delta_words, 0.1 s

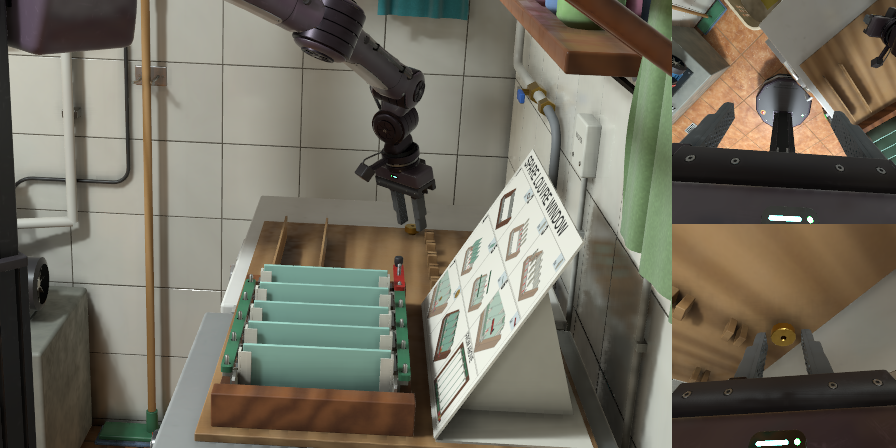R 168 629 1917, 21 96 20, -67 0 74, 38. L -143 190 2022, 0 100 0, 68 0 -74, 110. Base. Camera 669, 1 32 95, 100 -4 0

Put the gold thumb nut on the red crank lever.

R down 11 tipaway 0 L right 0 tipaway 0 B500500500
